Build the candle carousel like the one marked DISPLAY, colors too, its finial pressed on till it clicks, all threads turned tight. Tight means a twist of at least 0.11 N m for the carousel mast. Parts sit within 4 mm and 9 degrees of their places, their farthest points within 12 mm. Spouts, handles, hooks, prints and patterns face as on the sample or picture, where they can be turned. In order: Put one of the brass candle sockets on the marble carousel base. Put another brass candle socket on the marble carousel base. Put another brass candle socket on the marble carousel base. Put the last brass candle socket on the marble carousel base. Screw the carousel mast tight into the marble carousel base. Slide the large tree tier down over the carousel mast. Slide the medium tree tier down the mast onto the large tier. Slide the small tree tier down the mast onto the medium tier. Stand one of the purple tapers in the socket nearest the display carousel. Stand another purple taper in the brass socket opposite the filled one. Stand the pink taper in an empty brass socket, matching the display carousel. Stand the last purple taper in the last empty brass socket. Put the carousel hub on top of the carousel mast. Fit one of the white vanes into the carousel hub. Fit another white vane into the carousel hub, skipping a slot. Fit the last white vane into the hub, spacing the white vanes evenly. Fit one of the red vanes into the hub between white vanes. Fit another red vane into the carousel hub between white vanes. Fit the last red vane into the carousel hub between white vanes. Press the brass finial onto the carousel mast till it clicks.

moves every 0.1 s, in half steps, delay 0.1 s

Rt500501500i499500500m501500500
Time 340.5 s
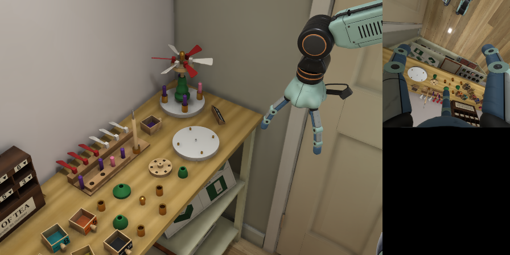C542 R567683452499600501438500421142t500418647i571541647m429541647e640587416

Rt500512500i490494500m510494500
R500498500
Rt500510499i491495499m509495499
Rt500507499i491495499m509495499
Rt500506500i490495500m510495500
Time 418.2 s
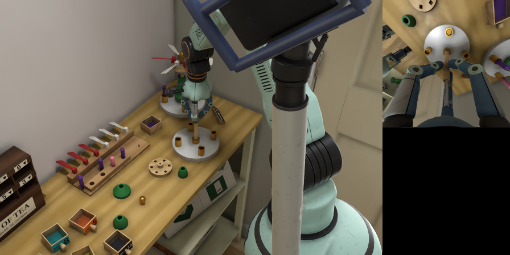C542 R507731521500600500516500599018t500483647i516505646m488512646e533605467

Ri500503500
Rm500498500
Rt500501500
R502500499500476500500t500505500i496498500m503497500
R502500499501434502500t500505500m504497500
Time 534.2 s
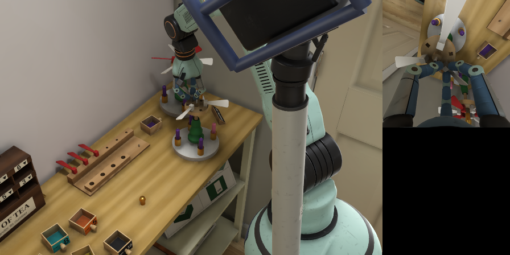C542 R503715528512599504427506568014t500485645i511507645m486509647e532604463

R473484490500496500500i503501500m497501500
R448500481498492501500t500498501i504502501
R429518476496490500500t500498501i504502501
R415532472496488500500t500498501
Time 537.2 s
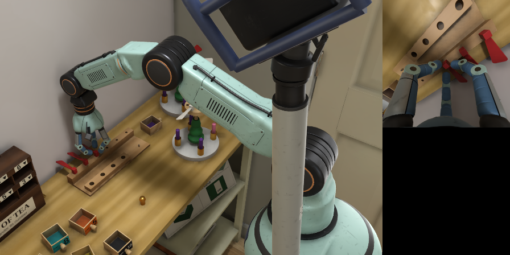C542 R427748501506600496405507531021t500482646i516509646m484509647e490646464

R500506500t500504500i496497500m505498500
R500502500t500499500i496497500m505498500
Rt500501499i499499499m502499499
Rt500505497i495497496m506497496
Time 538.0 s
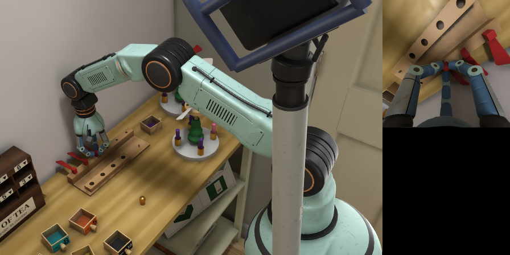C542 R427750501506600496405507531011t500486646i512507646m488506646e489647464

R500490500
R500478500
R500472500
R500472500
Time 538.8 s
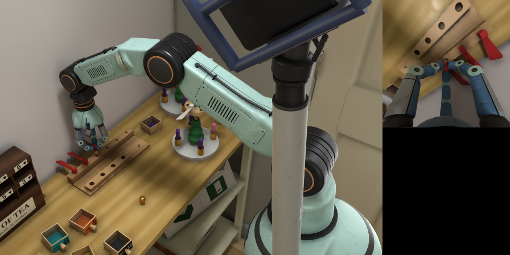C542 R427744501506600496405507531011t500486646i512507646m488507646e491643464

R514476501498518501500t500514493i482490489m517489489
R539460508498546501500t500522487i473484479m527484479
R560446512497570499500t500524485i471483476m530482475
R572436514496584500500
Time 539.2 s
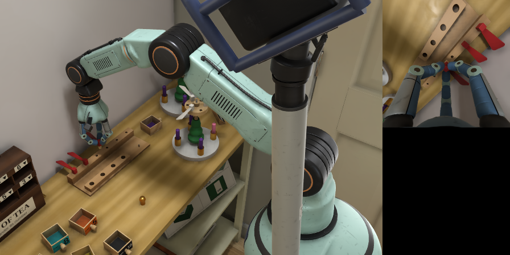C542 R433738502504600494415507553008t500488646i510506645m489506646e494637464

R574436513495588498500m530482475
R576436512495590498500
R574436513495590496500i472485477
R574436513495588496500
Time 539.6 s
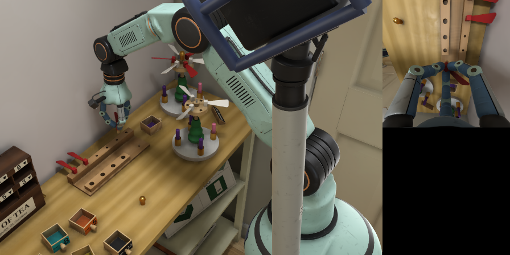C542 R449724505498599489466509594008t500488645i510506645m489506646e507620464

R574436513494588497500
R573436511494590497500
R574436513493590495500
R574436513492588493500
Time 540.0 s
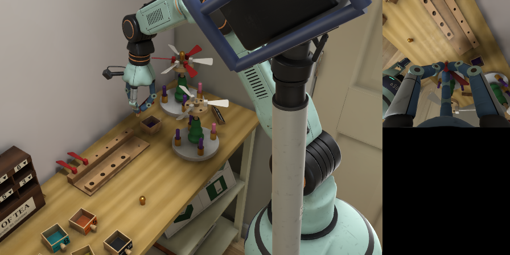C542 R465709507491599488533514593008t500488645i510506645m489506646e521607460

R573440511492588493500
R566448511493588492500
R563460510492588491500
R563474510491588492500
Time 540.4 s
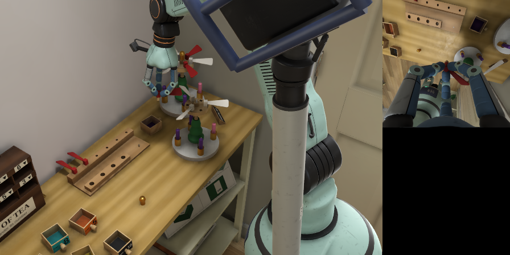C542 R481697510488599490584516551008t500488645i510506645m489506646e533598454

R567490513491586492500
R575512515492586491500
R580532515492586491500
R576548512491586489500
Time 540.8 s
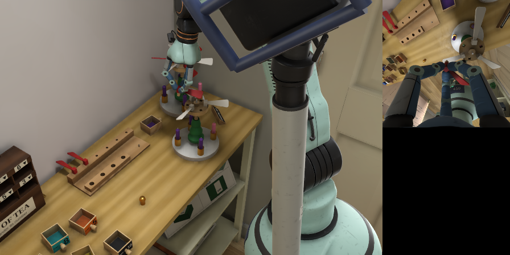C542 R496697513487599491598512487008t500488645i510506645m489506646e540595450

R569556512491582489500
R549546509493560492500
R531530506495538496500
R514514501498520497500
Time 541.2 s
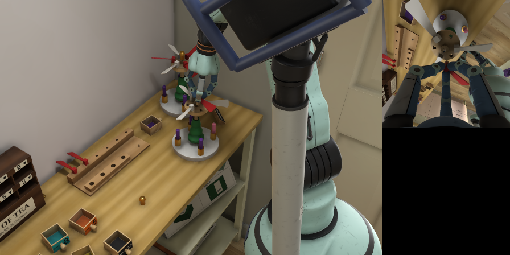C542 R509707515488599492579505439008t500488645i510506645m489506646e542595453

hold
R500500500
hold
R500500500500500500500i472486478m531482474
hold
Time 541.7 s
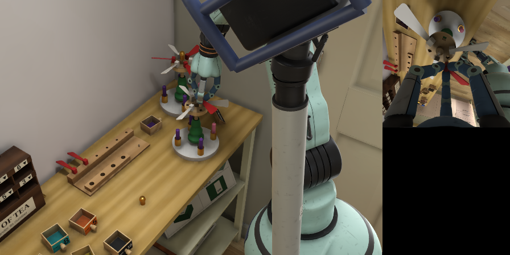C542 R511708515488599492575504434008t500488645i510506645m489506646e542595454

hold
R500504500503502498500
R500510500509506495500
R500514500510508494500
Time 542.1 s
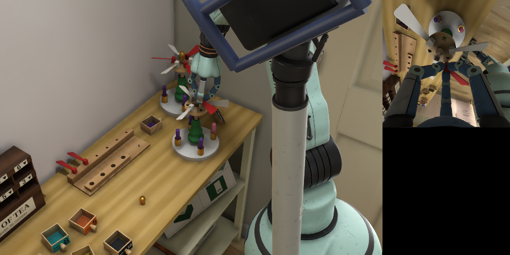C542 R511709515489599493575504434008t500488645i510506645m489506646e542595454

R500514500509506495500
R500516500
R500518500
R500518500
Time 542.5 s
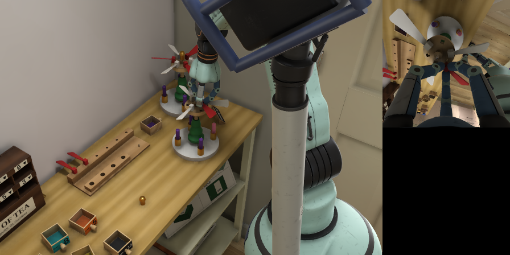C542 R511712516492600499572505431008t500488645i510506645m489506646e542595453

R500518500
R500522500
R498524501
R498528501i472483478m531483476
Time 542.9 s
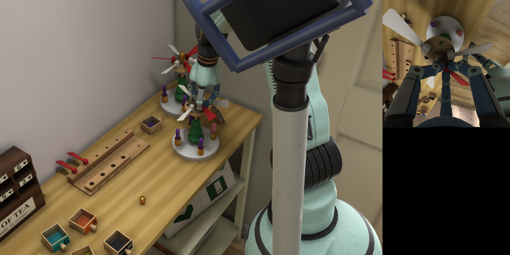C542 R511714515492600500572506431008t500489645i510506645m489506646e541596454

R499532503
hold
R499526503
hold
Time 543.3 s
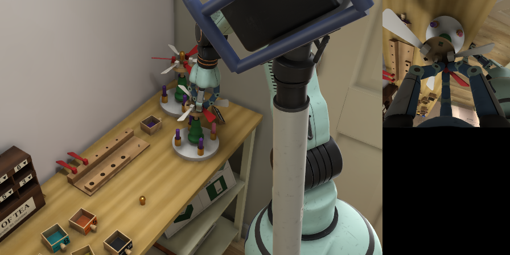C542 R511716515492600500572506431007t500489645i509506644m488506646e541596455

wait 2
R499512503t500512494i485491491m517491490
R498502501t500499500i499500500m501500500
R500502500t500498500i501501500m499501500
R502502499i501500500m499500500
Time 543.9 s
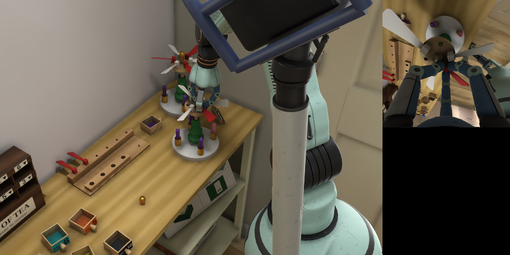C542 R511715516492600499572505431009t500488645i510506645m488506646e541596455

R502502499
R501500497
hold
Ri499501499
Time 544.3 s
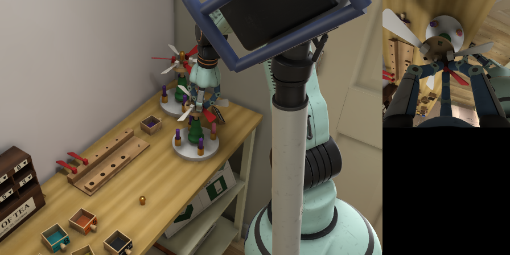C542 R511715515492600500572506431013t500486645i512506645m486507646e541596454

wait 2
R500498500
R499492498t500501499
R499480498
R496470498500498500500t500499499i500501500m498501500
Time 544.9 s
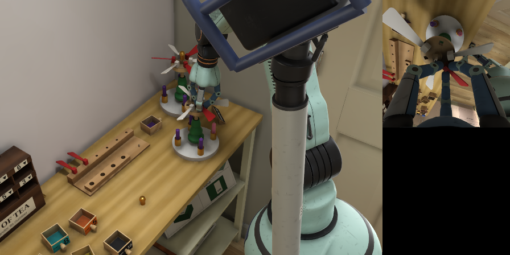C542 R511714515492600499572505431013t500485645i512507644m486507646e541596454

R481468495500480500500i501501500
R462474489500458500500t500500499i501500500
R438484484498436501500t500499501i503501501m498502500
R420490481498420501500t500497501i504501501
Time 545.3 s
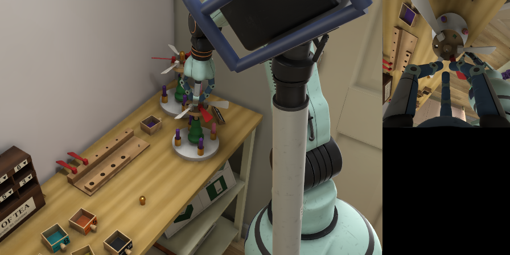C542 R505708513492600498585505448016t500484644i512508644m485508646e541595451

R408500479498418504500t500497502i504501502
R407510477498420504500i503501501
R422516480498418504500m500501500
R437520485498414504500t500499500
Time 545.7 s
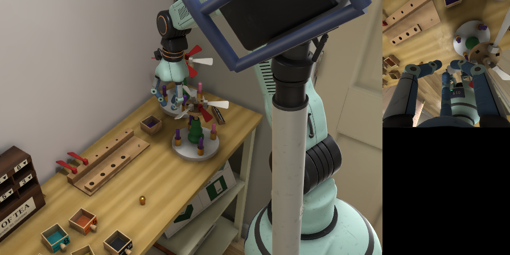C542 R485708508495600492600506508022t500481647i516509646m483509646e533598454

R438530484498412505500
R430538482498412505500
R426542482498414505500
R426542482498414505500
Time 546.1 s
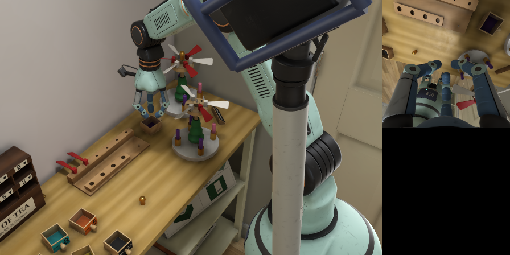C542 R471715504499599489573508568023t500480646i517509646m484510646e524605458

R427542481498412505500
R426542480498414505500
R425542481498414505500
R425542481499412507500
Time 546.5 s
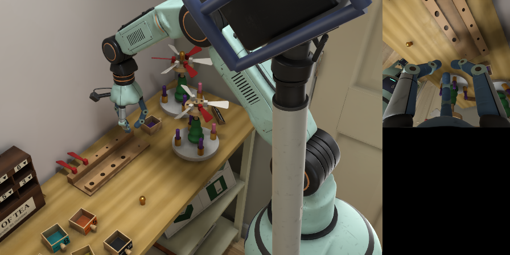C542 R454725500504599489516511598023t500480646i517509646m484510646e511615461

R425542481499412507500
R426542480499414507500
R427542481499414507500
R426542482499412507500
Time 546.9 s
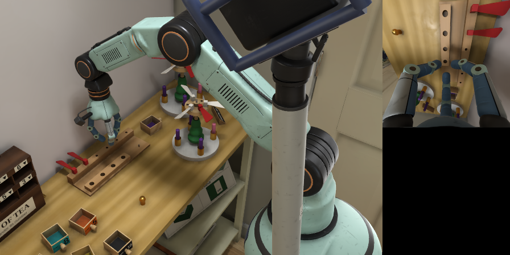C542 R438734496507599492452510587023t500480646i517509646m484510646e499627461

R427540481499416507500
R432538481499422507500
R450530485499440507500
R470518492498462505500
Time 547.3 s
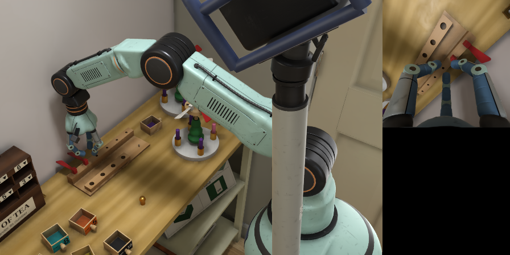C542 R423742492507600496410508543023t500480646i517509646m484510646e489641460

R485508497499480503500
hold
hold
hold
hold
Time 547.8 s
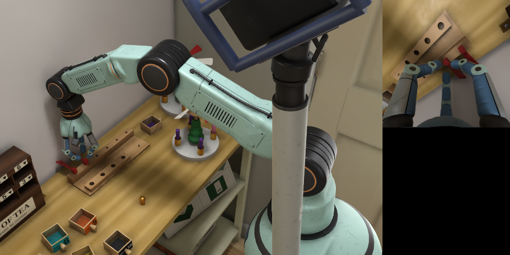C542 R420744491506600496405507531023t500480646i517509646m484510646e487645459

R500514500
R500528500500498500500t500505500i497498500m504498500
R500530500
R500522500t500505500i497498500m504498500
